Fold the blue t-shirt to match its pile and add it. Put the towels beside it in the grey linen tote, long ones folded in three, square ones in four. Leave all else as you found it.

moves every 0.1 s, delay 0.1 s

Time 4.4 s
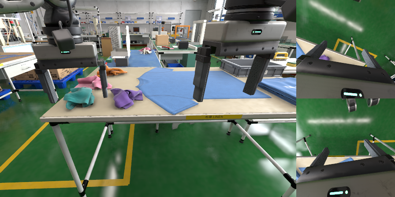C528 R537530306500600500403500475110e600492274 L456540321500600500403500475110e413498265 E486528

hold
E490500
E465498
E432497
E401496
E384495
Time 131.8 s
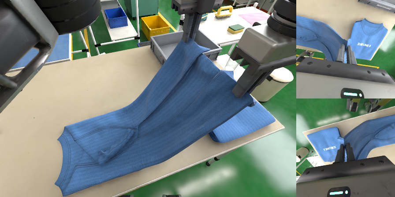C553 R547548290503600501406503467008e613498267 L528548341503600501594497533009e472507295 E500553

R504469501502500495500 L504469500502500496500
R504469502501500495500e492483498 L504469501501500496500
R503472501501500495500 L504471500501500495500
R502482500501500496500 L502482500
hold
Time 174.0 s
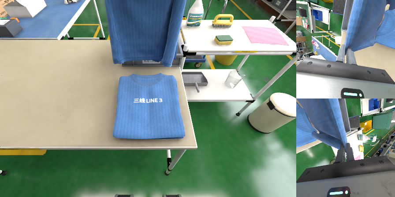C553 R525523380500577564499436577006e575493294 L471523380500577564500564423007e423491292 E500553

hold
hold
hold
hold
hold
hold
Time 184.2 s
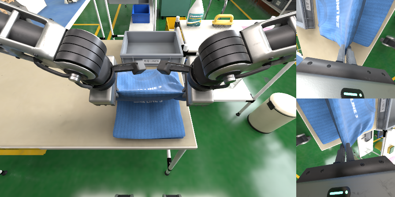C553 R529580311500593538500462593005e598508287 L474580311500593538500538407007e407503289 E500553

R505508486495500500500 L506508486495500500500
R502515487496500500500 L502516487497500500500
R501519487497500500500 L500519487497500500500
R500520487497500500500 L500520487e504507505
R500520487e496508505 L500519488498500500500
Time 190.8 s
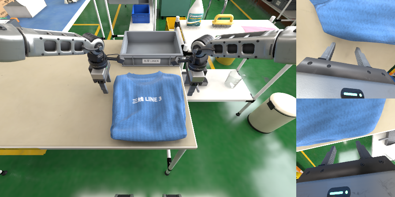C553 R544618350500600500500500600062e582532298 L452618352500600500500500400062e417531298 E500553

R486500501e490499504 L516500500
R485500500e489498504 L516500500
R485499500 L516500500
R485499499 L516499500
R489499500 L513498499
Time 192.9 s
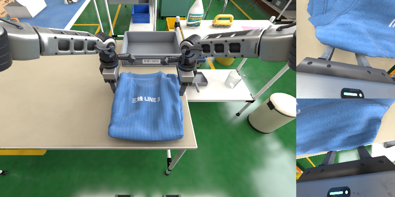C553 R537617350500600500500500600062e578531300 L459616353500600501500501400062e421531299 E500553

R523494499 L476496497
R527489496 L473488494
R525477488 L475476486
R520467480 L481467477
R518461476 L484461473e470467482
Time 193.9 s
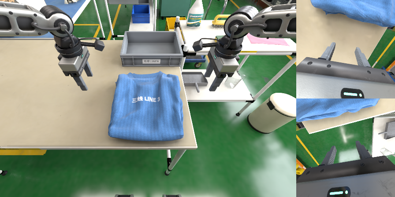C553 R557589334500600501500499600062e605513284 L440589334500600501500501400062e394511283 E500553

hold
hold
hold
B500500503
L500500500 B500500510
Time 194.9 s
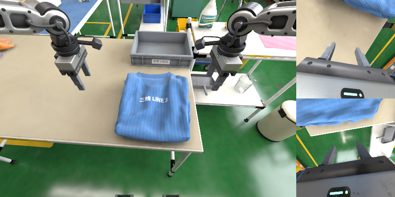C553 R557589334500600500500500600062e604513283 L440589334500600500500500400062e394511283 E500553

B500500551
B500500556
R499500500 L499500499 B500500562
B500500567
B500500571
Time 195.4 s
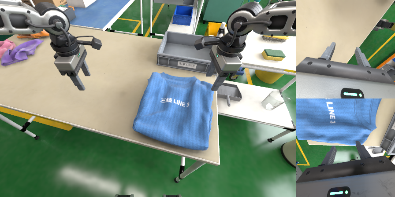C553 R557589334500600500500500600062e604513284 L440589333500600500500500400062e394511282 E500553

B500500575
B500500578
B500500581
B500500583
R500500501 B500500585
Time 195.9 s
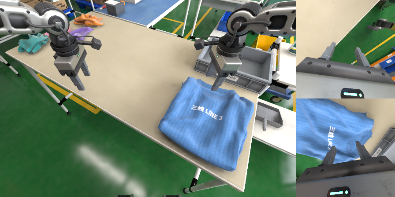C553 R557589334500600500500500600062e604513284 L440589333500600500500500400062e394511282 E500553

B500500586
R499500500500499500500 B500500586
B500500586
B500500585
B500500583
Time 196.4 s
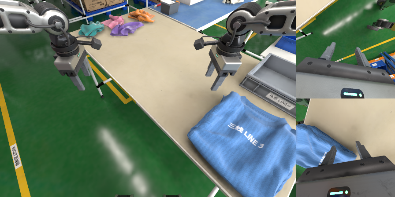C553 R557589334500600500499500600062e604513284 L440589333500600500500500400062e394511282 E500553

B500500581
B500500578
B500500575
R501500500 B500500571
B500500567
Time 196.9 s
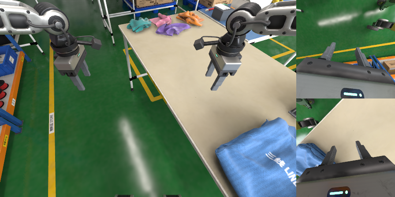C553 R557589334500600500499500600062e604513284 L440589333500600500500500400062e394511282 E500553

B500500561
B500500556
B500500550
L501500500 B500500545
R501500499 B500500538
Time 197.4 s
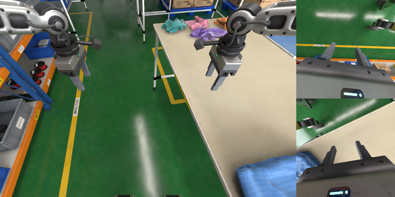C553 R557589334500600500499500600062e604513284 L440589333500600500500500400062e394511282 E500553

B500500531
R501500500500501500500 B500500524
B500500517
R501500500 L501500501 B500500510
B501500504
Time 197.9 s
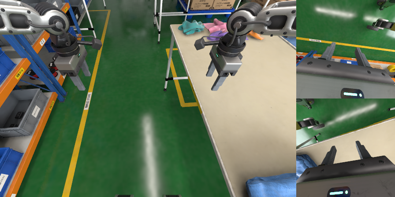C553 R557589334500600500500500600062e604513284 L440589334500600500500500400062e394511283 E500553

B505500500
R500500500 B512500499
B519500500
B526500500
B533500500
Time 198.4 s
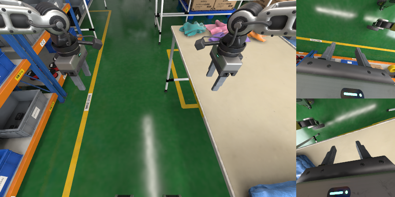C553 R558589334500600500500500600062e604513284 L440589334500600500500500400062e394511283 E500553

B540500500
B545500500
B551500500
B556500500
B560500500
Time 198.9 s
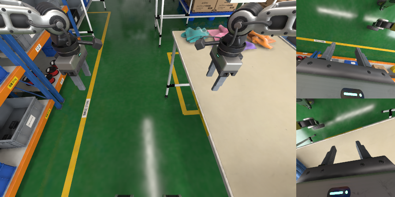C553 R558589334500600500500500600062e604513284 L440589334500600500500500400062e394511283 E500553

B564500500
B567500500
B570500500
B572500500
B574500500
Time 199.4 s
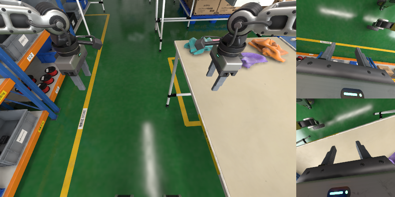C553 R558589334500600500500500600062e604513283 L440589334500600500500500400062e394511283 E500553

B574500500
B574500499
B573500499
B572500500
B570500500
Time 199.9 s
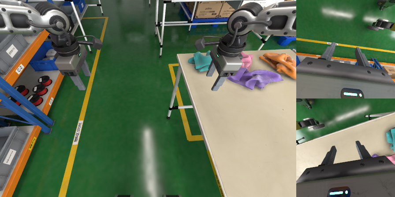C553 R557589334500600500500500600062e604513283 L440589334500600500500500400062e394511283 E500553

B567500500
B563500500
B559500500
B555500500
B550500500
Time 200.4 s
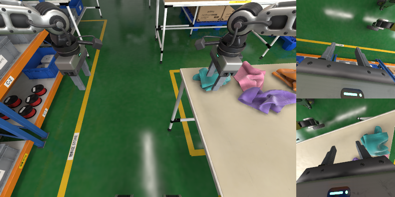C553 R558589334500600500500500600062e604513283 L440589334500600500500500400062e394511283 E500553

B544500500
B538500500
B531500500
B525500500
B518500500
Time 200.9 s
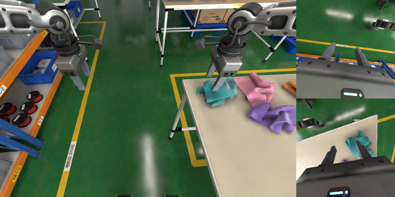C553 R558589334500600500500500600062e604513283 L440589334500600500500500400062e394511283 E500553

B511500500
B504500499
B501500496
B500500490
B500500482
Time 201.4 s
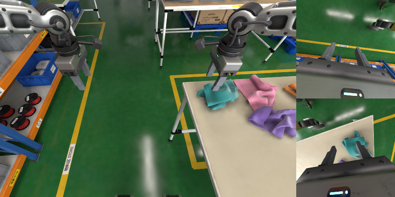C553 R558589334500600500500500600062e605513284 L440589334500600500500500400062e395511283 E500553

B500500474
R501500499 L501500500 B500500468
B500500462
B500500455
B500500448
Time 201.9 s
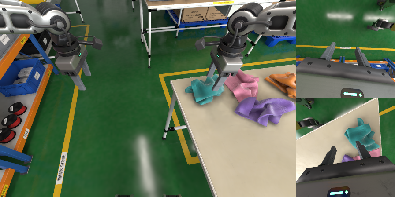C553 R558589334500600500500500600062e605513283 L440589334500600500500500400062e395511283 E500553

L501500500 B500500443
R501500500 B500500438
B501500433
B500500429
B500500425
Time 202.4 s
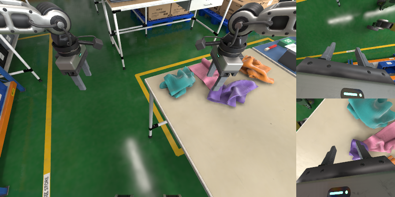C553 R558589334500600500500500600062e605513283 L441589334500600500500500400062e395511283 E500553

B500500422
B500500419
L500500501 B500500417
B500500415
B500500414
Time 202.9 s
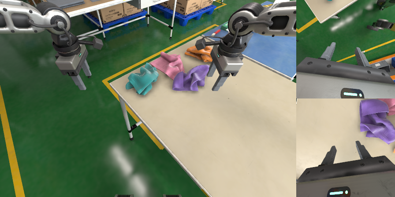C553 R558589334500600500500500600062e605513283 L441589334500600500500500400062e395511283 E500553

B500500413
B500500414
B500500415
B500500417
B500500419
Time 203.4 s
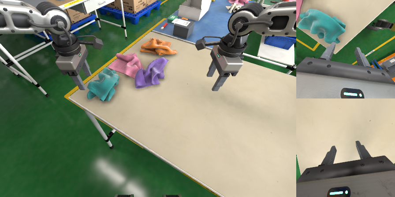C553 R558589334500600500500500600062e605513283 L441589334500600500500500400062e395511283 E500553

B500500421
B500500424
B500500428
B500500433
B500500438
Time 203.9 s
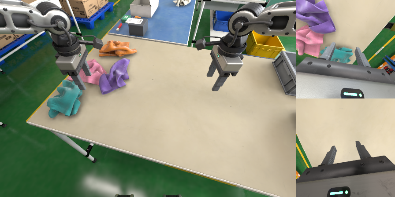C553 R558589334500600500500500600062e605513283 L441589334500600500500500400062e395511283 E500553

B500500443
B500500449
B500500455
B500500461
R499500500 L499500499 B500500467
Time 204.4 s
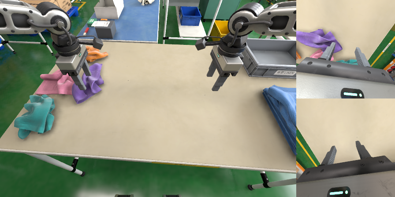C553 R558589334500600500500500600062e605513283 L441589334500600500500500400062e395511283 E500553

B500500474
B500500482
B500500489
R499500501 L499500500 B502500496
B511500499
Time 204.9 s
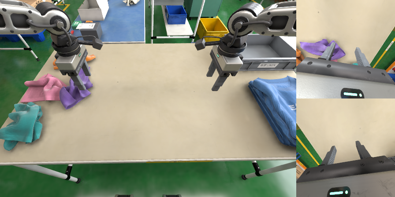C553 R558589334500600500500500600062e604513284 L440589334500600500500500400062e394511283 E500553

B525500500
B537500500
B539500500
B528500500
R500499498
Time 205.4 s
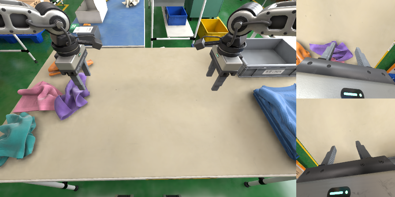C553 R557589334500600500500500600062e604513282 L440589333500600500500500400062e394511282 E500553

hold
hold
hold
hold
hold
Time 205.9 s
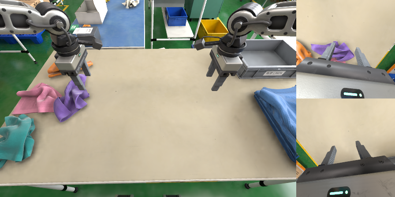C553 R557589334500600500500500600062e604513283 L440589334500600500500500400062e394511283 E500553

hold
hold
hold
B500500499
B501500497
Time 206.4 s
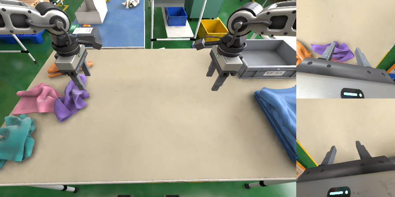C553 R558589334500600500500500600062e604513283 L440589334500600500500500400062e394511283 E500553

B502500495
B503500492
B504500490
B504500488
B505500486
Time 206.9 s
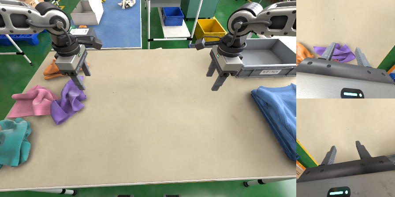C553 R558589334500600500500500600062e604513283 L440589334500600500500500400062e394511283 E500553

B505500484
B506500483
B506500483
B506500483
B506500483
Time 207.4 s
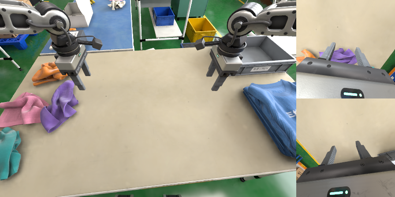C553 R557589334500600500500500600062e604513283 L440589334500600500500500400062e394511283 E500553

B506500484
B506500485
B505500487
B504500488
B503500490
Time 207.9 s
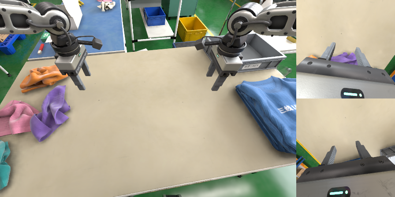C553 R557589334500600500500500600062e604513283 L440589334500600500500500400062e394511283 E500553

B503500492
B502500495
hold
hold
hold
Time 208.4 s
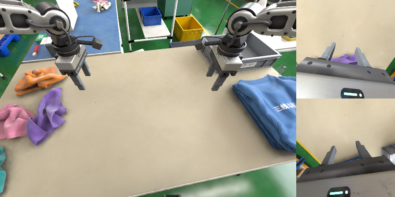C553 R558589334500600500500500600062e604513283 L440589334500600500500500400062e394511283 E500553

hold
hold
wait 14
L493503506502493498500
L486505512505487496497
L482507514506484496500
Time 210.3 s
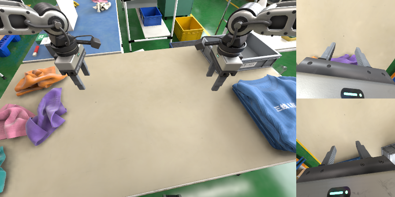C553 R557589334500600500500500600062e604513283 L437590336503600503509503400059e392512281 E500553

L482507515506484496500
L483507515506484495500
L482506515507484495496
L482506514507484496500
L483506514506484496500
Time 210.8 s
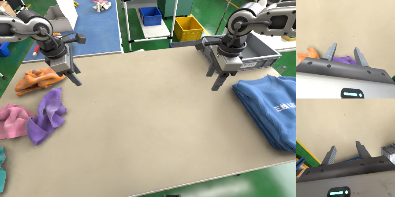C553 R558589334500600500500500600062e605513283 L428594344508598516539512409055e388516277 E500553

L483507515506484496500
L483507515506484496497
L483506515506484495500
L483506515506484495500
L483507514506484496500
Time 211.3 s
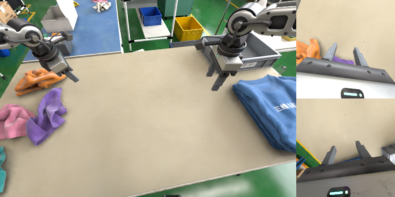C553 R558589334500600500500500600062e604513283 L419597352509595529565517426052e385519274 E500553

L483506514507484496497e498502498
L483507514507484496500
L482506515506484496500
L482507514506484495500
L483506515506485495497
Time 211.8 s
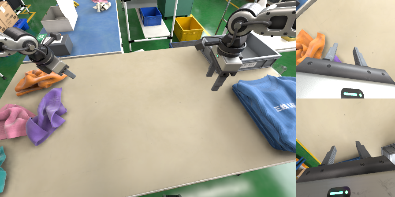C553 R558589334500600500500500600062e604513283 L409601359506590542585518450049e385522274 E500553

L483507514506485496500
L483506515506484496500
L483507514506484496500
L483506515507484496497
L483506515506484496500
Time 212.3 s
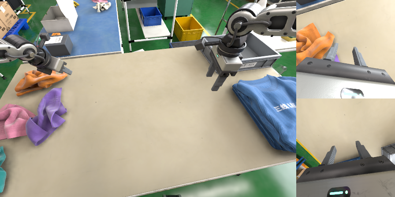C553 R558589334500600500500500600062e604513283 L400605367499585553597515479043e386525275 E500553

L483506515506484495500
L483507514506484495500
L483507514506484496496
L483506514506484496500
L482506515506484496500e510507510
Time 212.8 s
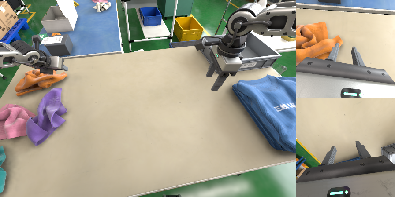C553 R557589334500600500500500600062e604513283 L391608375489579560599507509039e389530279 E500553

L482506515507484496500
L484506513506485496500
L490504508504490497500
hold
hold
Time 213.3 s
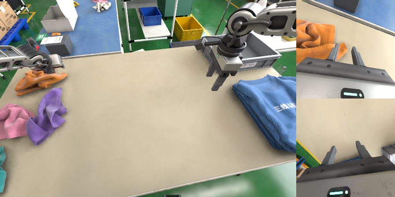C553 R557589334500600500500500600062e604513283 L385610380481575563595499530039e393533282 E500553

hold
L497515509500500501503
L494530518
L496530515
L498518506500500500500
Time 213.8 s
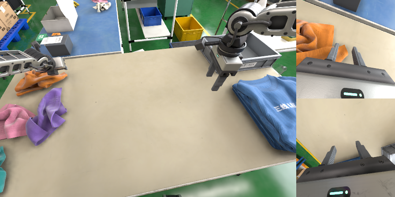C553 R557589334500600500500500600062e604513283 L383619384480575563595500530042e401543287 E500553

L499510501
L500510500
L501510500
L500509500
L500505500
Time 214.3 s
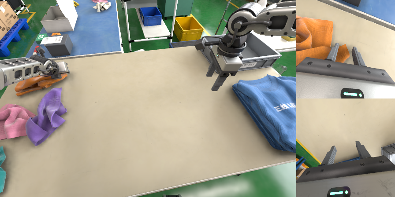C553 R558589334500600500500500600062e604513283 L383624385480575563595500530042e405548288 E500553

L500504500
hold
hold
hold
L501503499499500499492
hold
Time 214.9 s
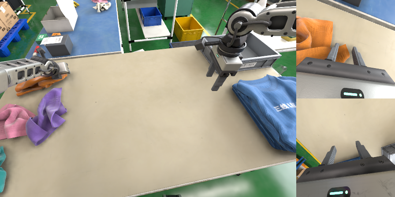C553 R557589334500600500500500600062e604513284 L383624385480575563595500530042e406549289 E500553

hold
hold
L501503499500501500493
hold
hold
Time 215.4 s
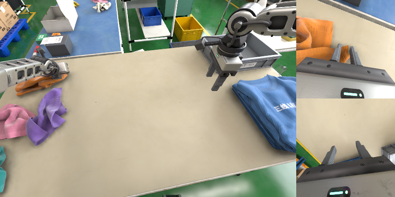C553 R557589334500600500500500600062e604513284 L383624385480575564596500529028e406549288 E500553

hold
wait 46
L501503499499500499492
hold
hold
hold
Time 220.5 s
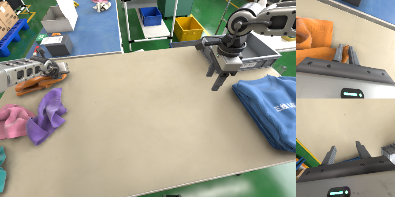C553 R557589334500600500500500600062e604513284 L383624385480575563596500530020e406549288 E500553

L501504499499500500493
hold
L501503499500500500497
hold
L501503499499500499500
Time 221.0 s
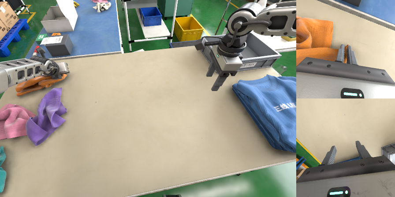C553 R557589334500600500500500600062e604513284 L382624385480574564595500530010e406549289 E500553

hold
L501504499499500500495
L501503499500500500495
hold
hold
